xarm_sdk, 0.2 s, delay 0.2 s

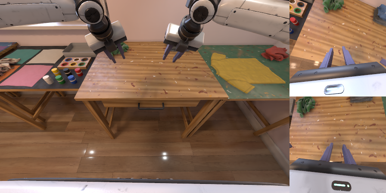R 620 -114 1027, 51 12 -85, -10 -97 -20, 40. L 614 136 1029, 53 -3 -85, 36 -89 26, 38. Base. Camera 146 1 1304, 64 1 -77, 1 -100 0
right.set_servo_cartesian([619.7, -113.8, 1027.4, -166.7, -29.0, -12.4])
right.set_gripper_position(265)
left.set_servo_cartesian([613.7, 136.4, 1029.2, 163.0, -27.4, 30.2])
left.set_gripper_position(253)
base.move(0.0, 0.0, 0.0)

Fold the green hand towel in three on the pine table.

right.set_servo_cartesian([619.5, -115.1, 1026.7, -166.8, -29.0, -12.9])
left.set_servo_cartesian([613.4, 135.5, 1028.7, 163.1, -27.3, 30.2])
base.move(-3.4, 0.0, 1.8)
